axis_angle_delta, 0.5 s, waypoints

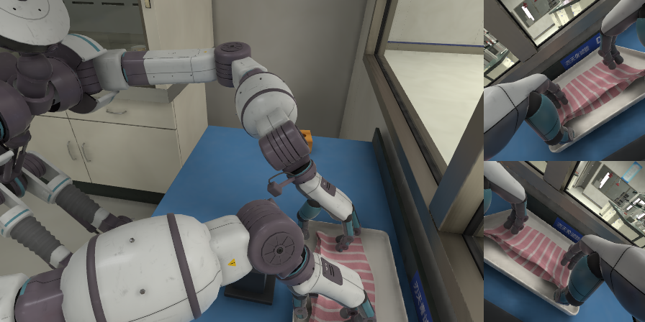R 951 -187 854, 0 0 -100, 98 21 0, 59, tips 21 18 153, 34 97 155, 9 98 154. L 921 1 849, -1 0 -100, -100 -8 1, 59, tips 21 -18 153, 34 -98 155, 9 -98 154. Base. Camera 913 -521 1411, -29 77 -57, 94 35 0

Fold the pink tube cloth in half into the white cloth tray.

right position: 0.0 0.1 0.8; gripper: 6.0; thumb: 0.0 0.0 0.0; index: 0.0 0.1 0.0; middle: 0.0 0.0 0.0
left position: 0.0 0.0 0.7; gripper: 6.1; thumb: 0.0 0.2 0.0; index: 0.0 0.0 0.0; middle: 0.0 0.0 0.0
base: 0.0 0.0 0.0
